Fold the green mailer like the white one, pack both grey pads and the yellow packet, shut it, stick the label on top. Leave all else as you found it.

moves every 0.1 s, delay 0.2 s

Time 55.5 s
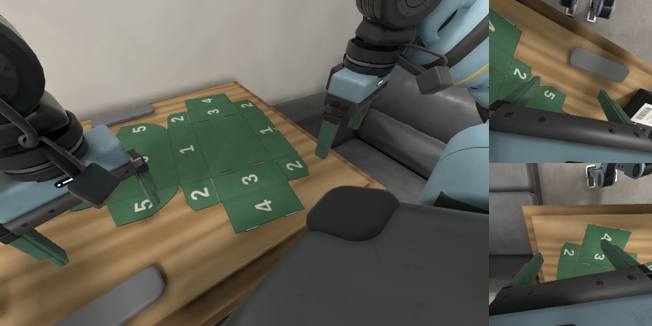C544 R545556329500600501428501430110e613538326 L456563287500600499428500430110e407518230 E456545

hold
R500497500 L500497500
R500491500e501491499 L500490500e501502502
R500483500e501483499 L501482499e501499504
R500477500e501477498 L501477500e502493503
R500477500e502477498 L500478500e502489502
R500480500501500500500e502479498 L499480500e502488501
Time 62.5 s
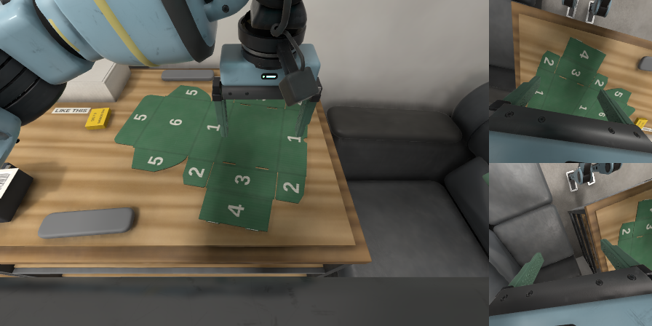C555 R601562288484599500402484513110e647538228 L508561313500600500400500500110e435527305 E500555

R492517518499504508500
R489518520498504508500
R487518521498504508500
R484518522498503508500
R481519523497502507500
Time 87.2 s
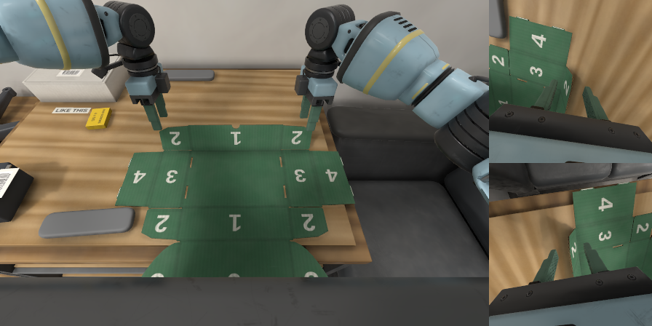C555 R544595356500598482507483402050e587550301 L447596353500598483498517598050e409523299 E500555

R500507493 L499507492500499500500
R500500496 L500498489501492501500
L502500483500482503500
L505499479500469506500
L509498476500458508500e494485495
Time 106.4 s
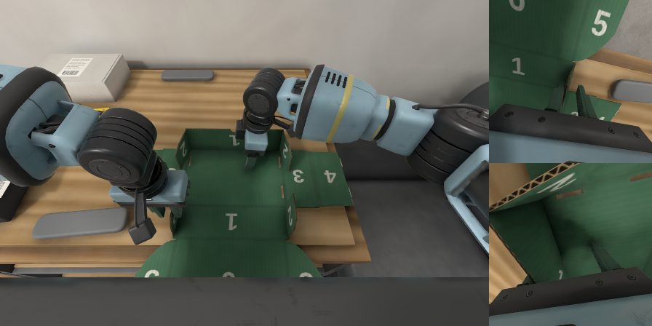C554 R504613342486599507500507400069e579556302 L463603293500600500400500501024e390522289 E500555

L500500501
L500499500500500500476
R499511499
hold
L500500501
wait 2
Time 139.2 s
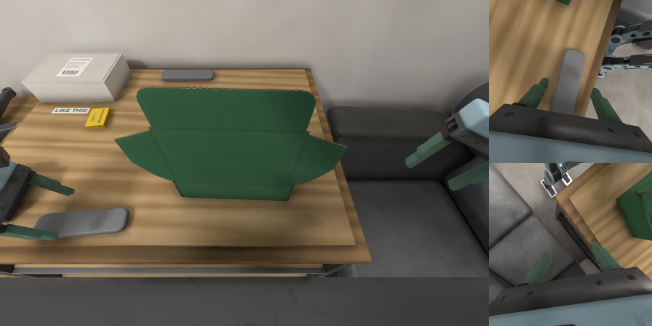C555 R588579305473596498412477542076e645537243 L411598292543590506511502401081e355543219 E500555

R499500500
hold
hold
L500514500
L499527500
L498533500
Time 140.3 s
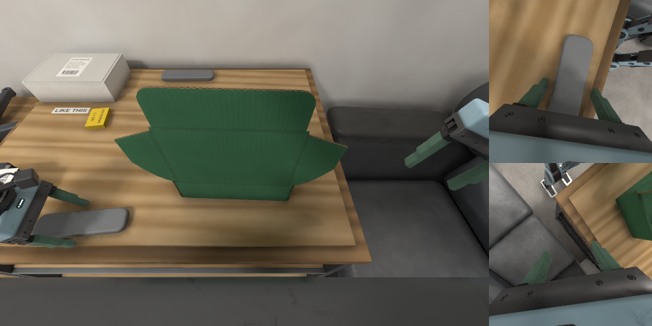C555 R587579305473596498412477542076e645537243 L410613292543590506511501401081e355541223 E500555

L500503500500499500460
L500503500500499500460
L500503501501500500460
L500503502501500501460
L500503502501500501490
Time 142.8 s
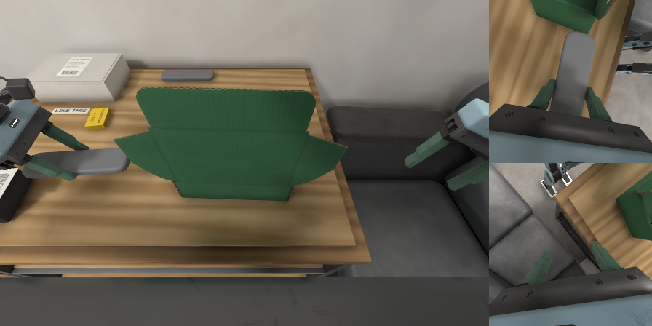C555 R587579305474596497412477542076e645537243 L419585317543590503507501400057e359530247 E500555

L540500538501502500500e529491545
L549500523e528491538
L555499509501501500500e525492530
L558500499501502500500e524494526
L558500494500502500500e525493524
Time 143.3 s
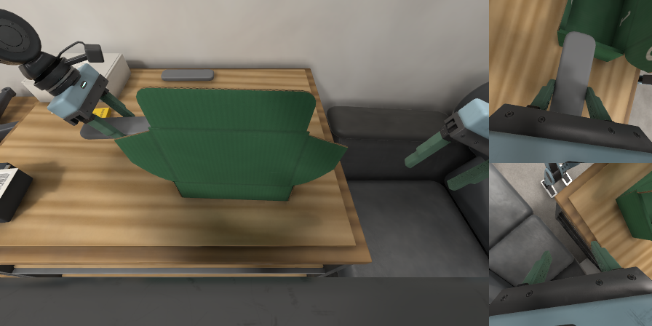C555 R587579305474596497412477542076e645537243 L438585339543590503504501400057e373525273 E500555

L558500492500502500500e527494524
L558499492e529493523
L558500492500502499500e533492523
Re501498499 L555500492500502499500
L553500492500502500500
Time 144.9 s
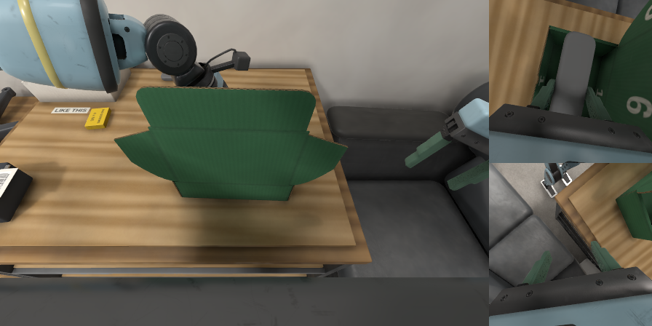C555 R587578305473596497412477542076e645536243 L497586332543590500498501400057e407518297 E500555

L499539499e504515504
L499539498
L498539498
L499527499
R500500500 L500517500501500500519
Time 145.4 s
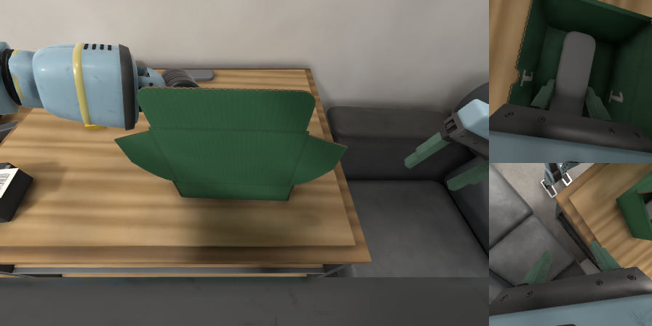C555 R587579305473596497412477542076e645536243 L496608331543590499497501400057e408528299 E500555

L500507500
hold
hold
L500501500
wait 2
L500473500
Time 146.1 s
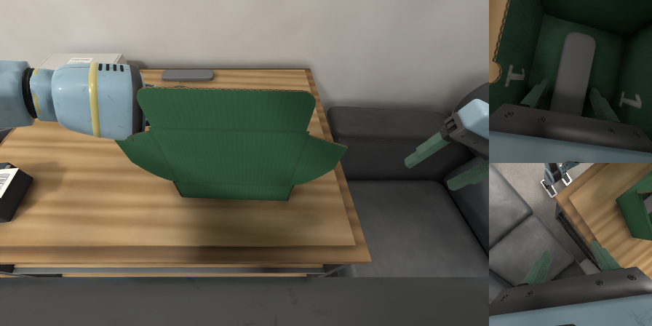C555 R587579305473596498412477542076e645536243 L496614331543590500498502400076e409533300 E500555

L497447501500501500500e492470494
L486440507502504502500
L472451512503508503500
L457465519504510504500
L447477524504511505500
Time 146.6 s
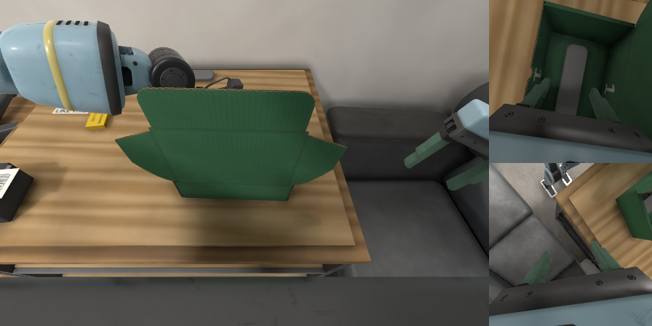C555 R587579305473596498412477542076e645536243 L492595333542591500493504400076e406524298 E500555

L444484526504511505500e479498487
L443487526504511505500e483497489
L443488525504511505500e485499490
L443487524504511505500e488500492
L441490514504511505500e483501488
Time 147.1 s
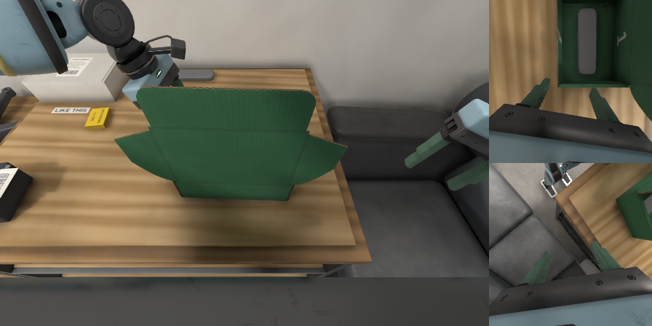C555 R587579305473596498412477542076e645536243 L463583346534594500472510404076e394520291 E500555

L439491502504512505500e477499482
L443493483504512505500e469498473
L450497465503511505500e464499465
L457499454503511505500
L461500450502512505500
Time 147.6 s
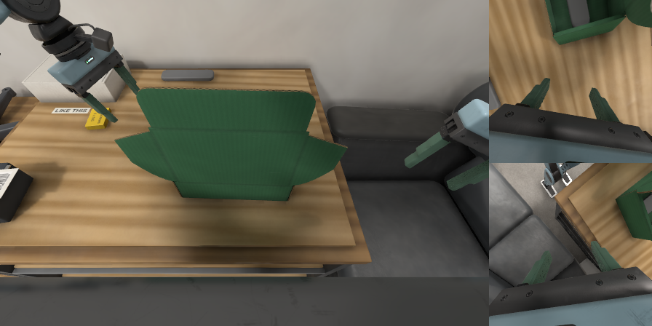C555 R587579305473596497412477542076e645536243 L431578346525597501451514414076e382520281 E500555

L463501449502512505500
L463501448502512505500
L463501448501511505500
L462501447501511505500
L463500448501512505500
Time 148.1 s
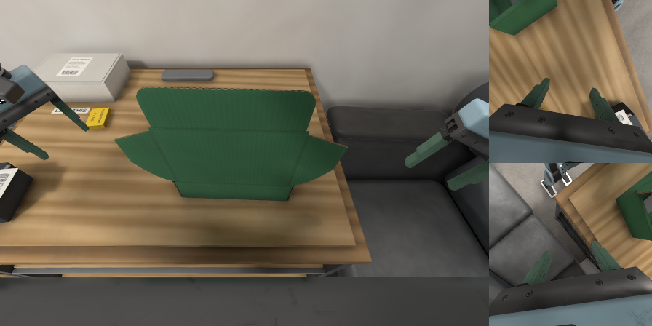C555 R587579305473596497412477542076e645536243 L410578319517599502433513427076e363525255 E500555

L462501447501512505500
L463501449500512505500
L463501448500512505500
L465500451500512505500
L467500455500511505500
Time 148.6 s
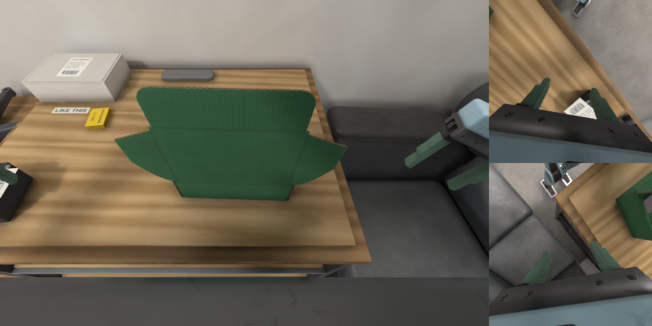C555 R587579305473596497412477542076e645536243 L391578294509600502419508442076e355538224 E500555

L475500466500507504500e508508463
L484500478499504502500e505499473
L492500490499503501500
L498500497
hold
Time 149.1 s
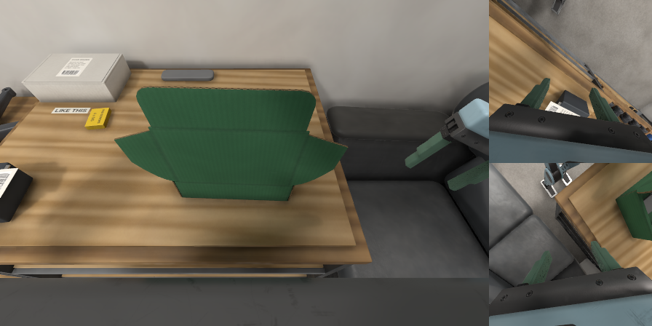C555 R587578305473596498412477542076e645536243 L376578273502600501410502457076e358545201 E500555

hold
hold
B499501495
B498503485
B497506474
B497509464
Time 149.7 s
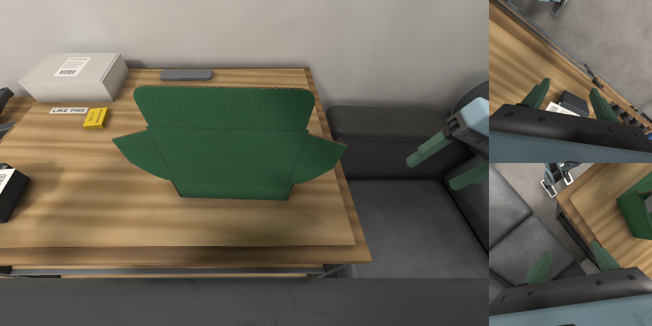C555 R587578304473596497412477542076e645536244 L375577272501600501409502458076e358544199 E500555

B496511455
B495512446
B494513439
L500500500 B494515432
B494517428
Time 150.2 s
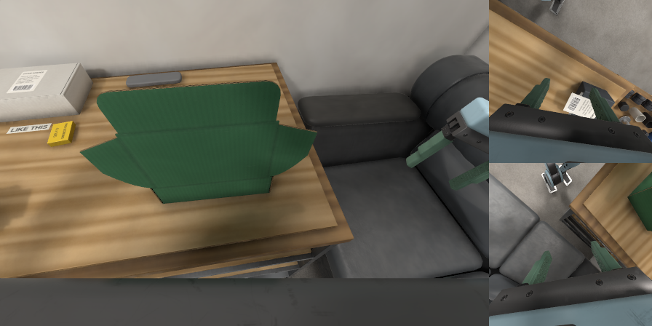C555 R587578304473596497412477542076e645536247 L375577272501600501409502458076e359544196 E500555

B493518424
B493518422
B493518421
B493517422
B493517425
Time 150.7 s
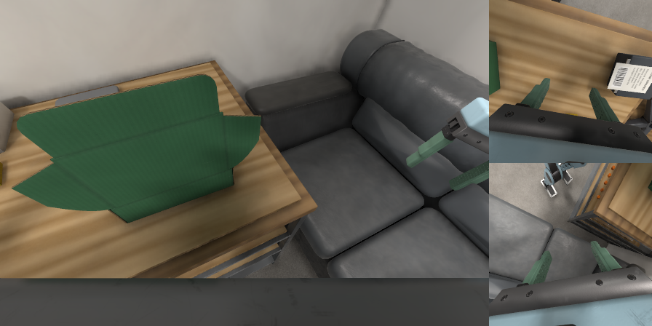C555 R587578304473596498412477542076e645536248 L375577272501600501409502458076e359544196 E500555

B494516428
B494515433
B495513440
B495512448
B496510457
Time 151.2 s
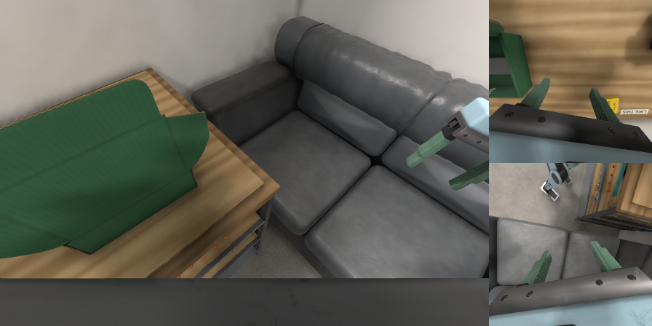C555 R587578304473596498412477542076e645536246 L375578272501600501409502458076e359544197 E500555

B497508467
B498505476
B498502487
hold
hold
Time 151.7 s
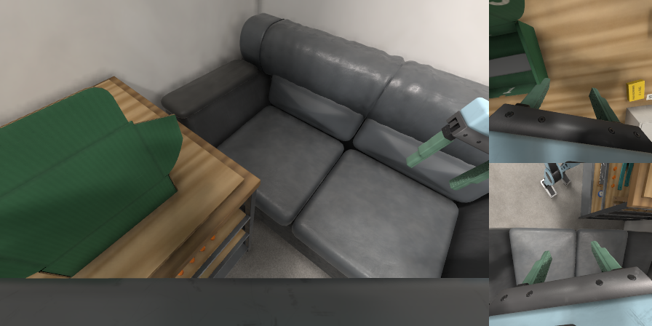C555 R587578304473596498412477542076e645536243 L375578272501600501409502458076e358544200 E500555

hold
hold
hold
hold
L480502519503508504460e496489507
L459505538507517509460e496486516
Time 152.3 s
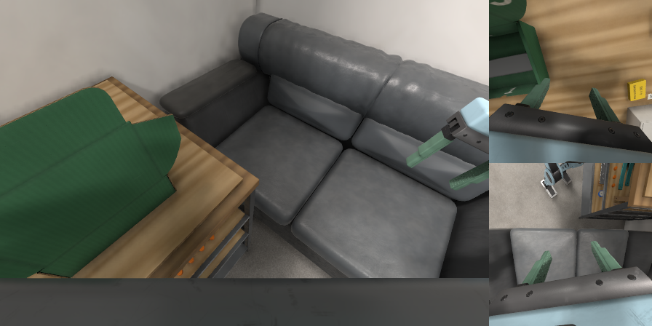C555 R587578304473596497412477542076e645536243 L375578272501600501409502458076e358544200 E500555

L451507545507520511460e494491521
L451506546507520512460e494495523
L451505545507520513460e495495524
L452504545506520513465e496495525
L451505545505519514500
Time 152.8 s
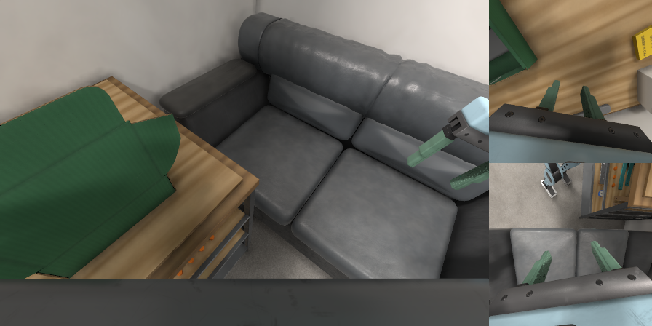C555 R587577304473596498412477542076e645536243 L356579290489599512402491484035e356539208 E500555

L451505545504519515500
L450504546504519516500
L451504545503519516500
L452504545502518516500
L452504545502517517500e504497538
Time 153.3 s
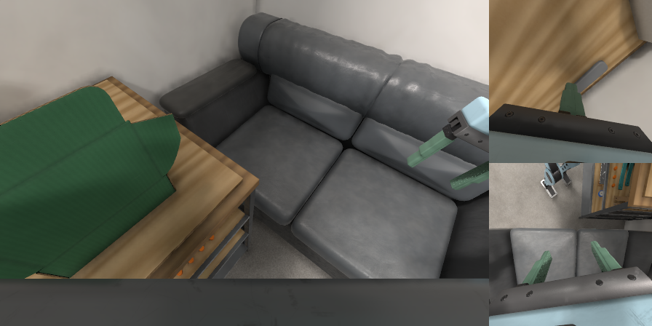C555 R587577304473596498412477542076e645536243 L330582314472592527407466517000e355537223 E500555

L451504545502517518500e507497541
L453506544501517518500e511499544
L459517538500514517500
L468527530500511514500
L482530517500507509500
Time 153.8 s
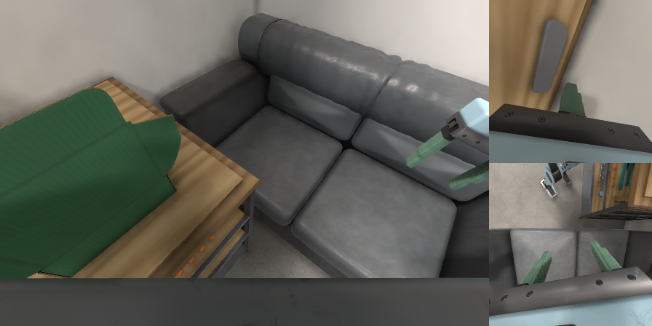C555 R587578304473596497412477542076e645536243 L304586338457581541432441544000e358536246 E500555

L493525506
L498514501
hold
L501500501
hold
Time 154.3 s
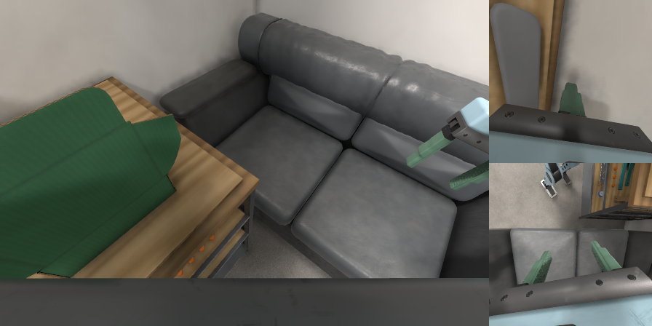C555 R587578304473596497412477542076e645536243 L295598346451575545445433551000e363542259 E500555

L501503500500499500500
L503517499500497500500
L505531499500496500500
L504533500500497500500
L502527499
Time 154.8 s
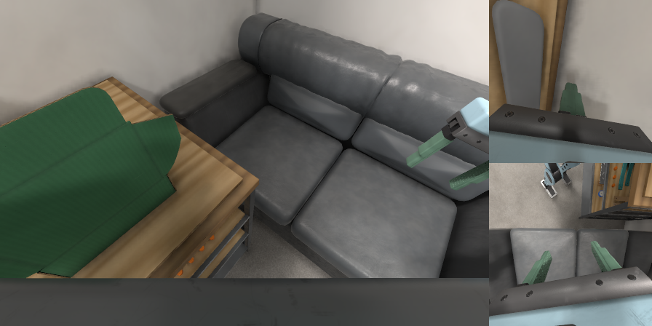C555 R587578304473596498412477542076e645536243 L296602347450574544444433549000e364543259 E500555

L509515492
L518505484
L520499481
L520501483
L519502485
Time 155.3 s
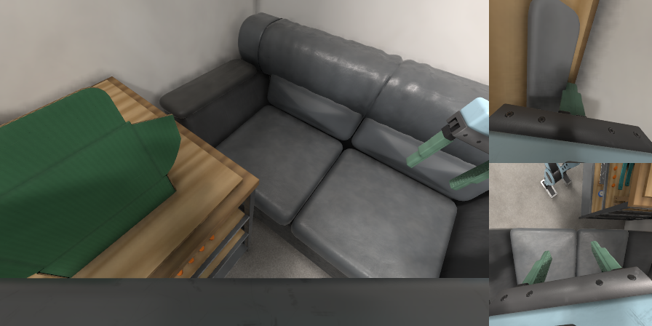C555 R587578304473596497412477542076e645536243 L301613343449574543443433547000e362545255 E500555

L519503484
L519503483499500500500
L520504483
L519503484
L518501485
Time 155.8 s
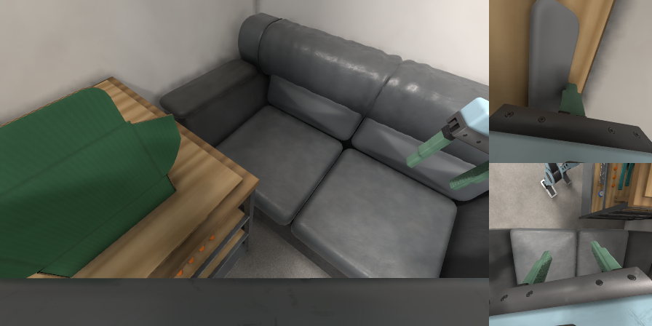C555 R587578304473596497412477542076e645536243 L311612334449574543443433547000e357542242 E500555

L509491492
L500477500
L498464502
L500460501
L500473500
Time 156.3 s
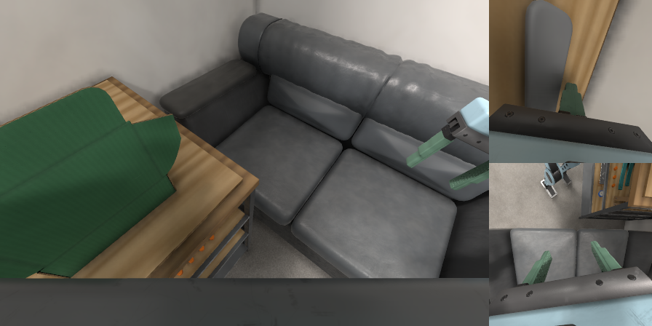C555 R587578304473596497412477542076e645536243 L318607329448574543443433547000e356540234 E500555

hold
hold
hold
L503483497495500493540
L507469493488500486540
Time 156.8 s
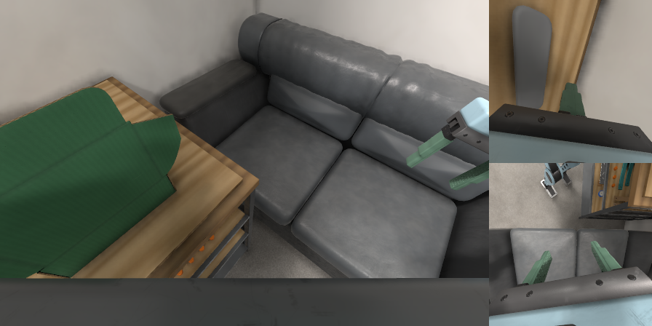C555 R587578304473596497412477542076e645536243 L317596329449574543443433548000e355538231 E500555

L516475488482500479540
L523493483478500473540e504493525
L524506482476501470540e507493534
L522515484477501472540e510497539
L514523490485500482540e508502529
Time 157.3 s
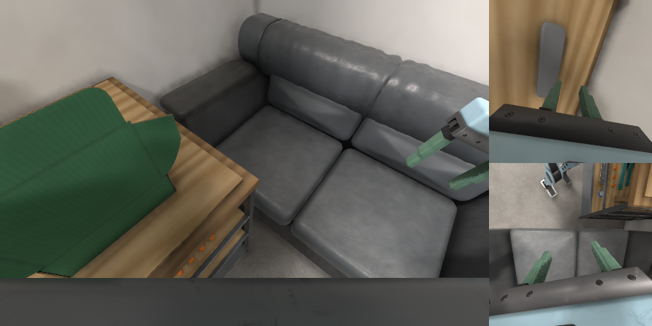C555 R587578305473596497412477542076e645536243 L323588324473594522428465560042e356537238 E500555

L505524497495500494533
L500516499
L499506499500500500500
L500501500
hold
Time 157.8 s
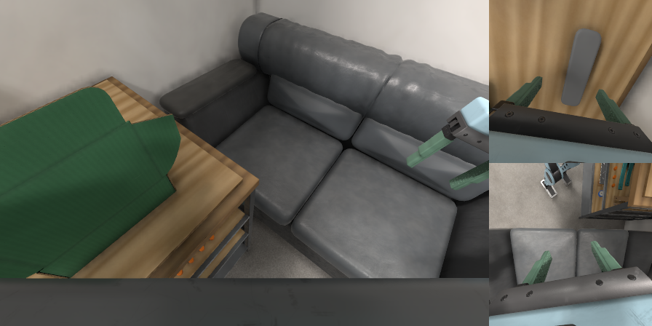C555 R587578304473596498412477542076e645536243 L329598319500600500424500565103e359536249 E500555

hold
hold
L499514499
L498528497500499500500
L497533497
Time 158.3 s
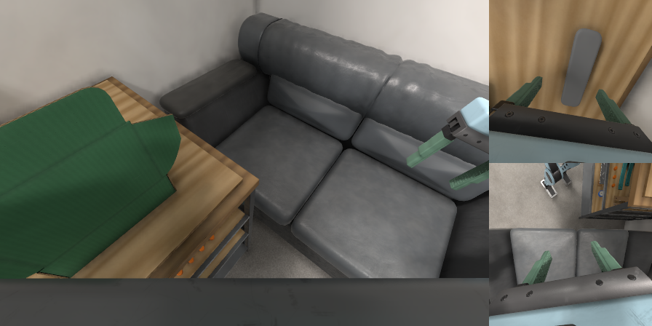C555 R587578304473596498412477542076e645536243 L329598319500600500424500565103e359537249 E500555

L497531498
L499525499
L499516499
L500508500
hold
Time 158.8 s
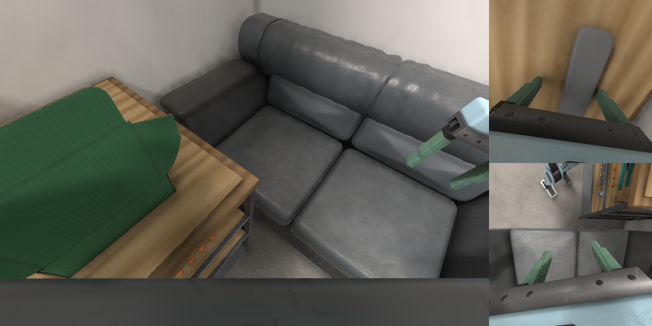C555 R587578304473596497412477542076e645536243 L328613318500600500423500564103e360541250 E500555

L500500500
L499500500500500500460
L500500500500500500460
L500500500500500500460
L500500500500500500460
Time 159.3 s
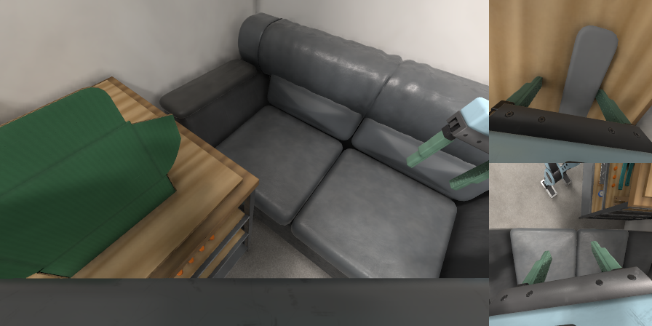C555 R587578304473596498412477542076e645536243 L328615318500600500423500564097e360542251 E500555

L500500500500500500460
L501500500500500500460
L500500500500500500490
L500500500500500500490
L500499500500500500490
L500494500
L500486500
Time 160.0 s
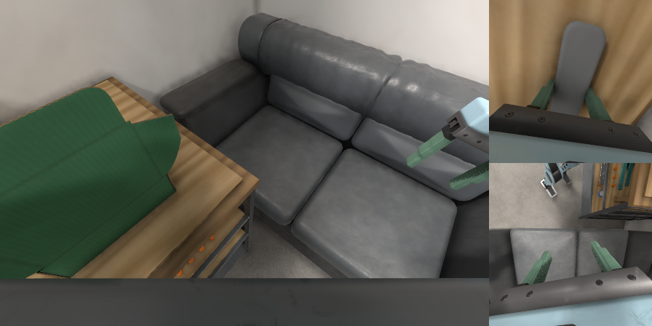C555 R587578304473596497412477542076e645536243 L328615318500600500423500564057e360542251 E500555

L500474499
L500466499
L500476500
hold
hold
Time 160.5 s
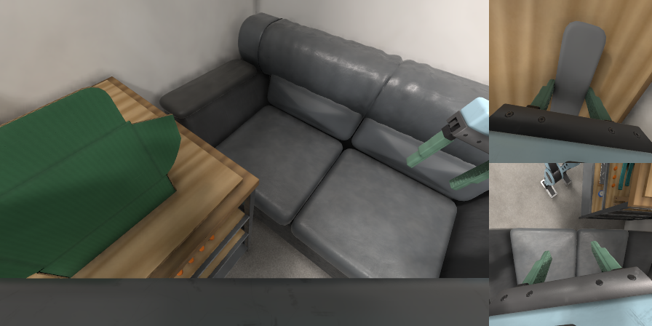C555 R587578304473596497412477542076e645536243 L328605318500600500423500564057e359539248 E500555

hold
L502475500
L508453499
L524456496
L542472494
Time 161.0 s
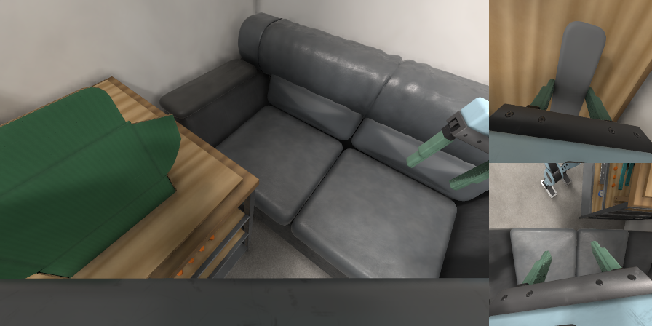C555 R587578304473596497412477542076e645536243 L328602318500600500423500564057e359538248 E500555

L552485493499501500500
L556495493
L558500493
L559501493500501499500
L558501493e499498498
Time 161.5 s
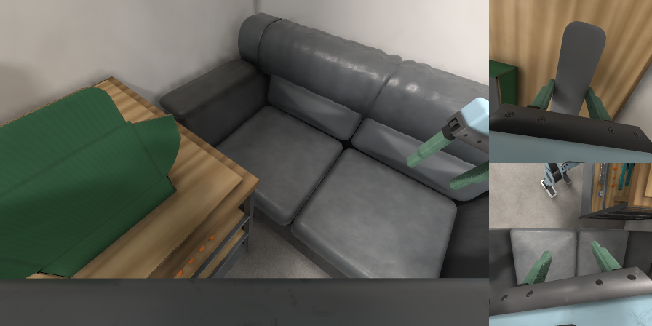C555 R587578304473596497412477542076e645536243 L350585315499600500424499565057e356535239 E500555

L559501493e500497504
L559501493e501498509
L559501493499501499500e502498514
L559500493e504497518
L558500494500501500500e506496522
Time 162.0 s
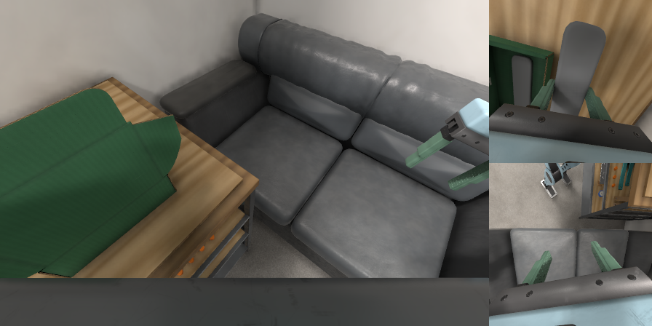C555 R587578304473596497412477542076e645536243 L381585311499600501424499565057e356535239 E500555

L556501494500501500500e507496525
L552501494
L540500495
L526499497
L513500498
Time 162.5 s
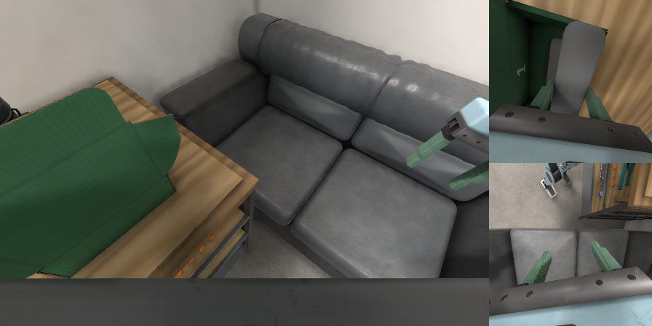C555 R587578304473596497412477542076e645536243 L412585307500600500425499567057e360533251 E500555

hold
hold
hold
L501521501
L502542501500501500500
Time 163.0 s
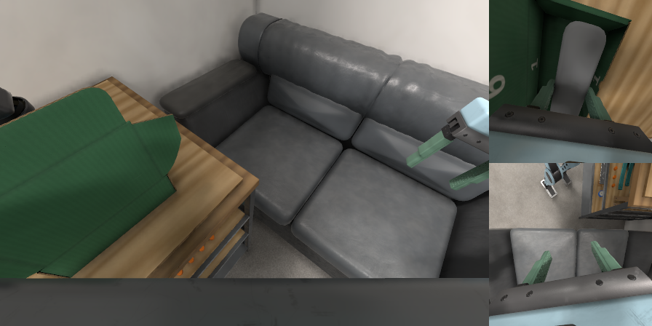C555 R587578304473596497412477542076e645536243 L419585306500600500425500567057e362533255 E500555

L503550500
L503546500e503510506
L502534500
L500518500501500500519
L500508500
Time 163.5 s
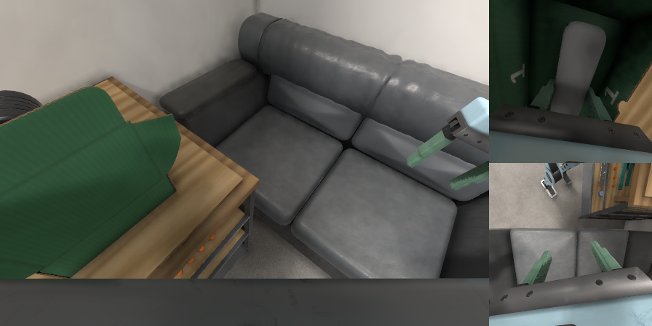C555 R587577304473596497412477542076e645536243 L421606306500600500426500567057e363538257 E500555

hold
L500500500
hold
hold
L499473499
L495448496500497500500
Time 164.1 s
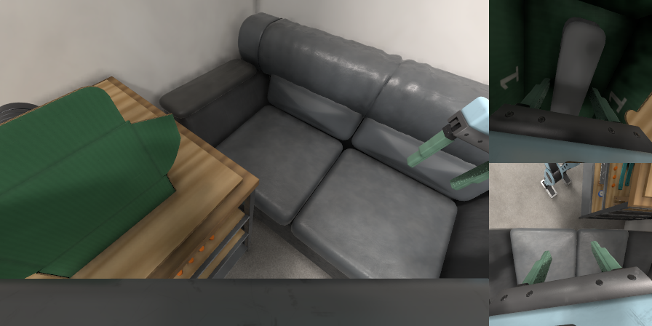C555 R587577304473596498412477542076e645536243 L421610306500600500426500567076e363539258 E500555

L483446486500485500500
L469459475499472500500
L459471468499466500500
L454480464500465500500
L452485462500465500500
